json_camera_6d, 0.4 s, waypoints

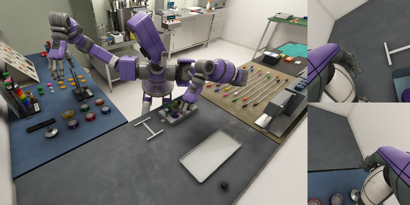R -410 -146 736, -1 77 64, -6 64 -77, 96, tips 15 -12 123, 21 106 124, 4 106 125, -13 107 122. L 163 34 789, -1 76 65, 54 -54 64, 47, tips 15 -16 124, 24 -78 125, 6 -78 125, -10 -40 66. Base. Camera 672, 1 -77 -64
{"right": {"position": [-0.410, -0.146, 0.736], "rotation": [0.998, 0.046, -0.040, -0.060, 0.640, -0.766], "gripper": 0.096, "thumb": [0.015, -0.012, 0.123], "index": [0.021, 0.106, 0.124], "middle": [0.004, 0.106, 0.125], "ring": [-0.013, 0.107, 0.122]}, "left": {"position": [0.163, 0.034, 0.789], "rotation": [-0.839, -0.359, 0.409, 0.544, -0.537, 0.644], "gripper": 0.047, "thumb": [0.015, -0.016, 0.124], "index": [0.024, -0.078, 0.125], "middle": [0.006, -0.078, 0.125], "ring": [-0.010, -0.040, 0.066]}, "base": [0.000, 0.000, 0.000]}

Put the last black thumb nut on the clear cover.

{"right": {"position": [-0.410, -0.146, 0.736], "rotation": [0.998, 0.047, -0.040, -0.061, 0.640, -0.766], "gripper": 0.096, "thumb": [0.015, -0.012, 0.123], "index": [0.021, 0.106, 0.124], "middle": [0.004, 0.106, 0.125], "ring": [-0.013, 0.107, 0.122]}, "left": {"position": [0.221, 0.147, 0.706], "rotation": [-0.959, -0.191, 0.210, 0.284, -0.614, 0.737], "gripper": 0.047, "thumb": [0.015, -0.016, 0.124], "index": [0.024, -0.078, 0.125], "middle": [0.006, -0.078, 0.125], "ring": [-0.010, -0.040, 0.066]}, "base": [0.000, 0.000, 0.000]}
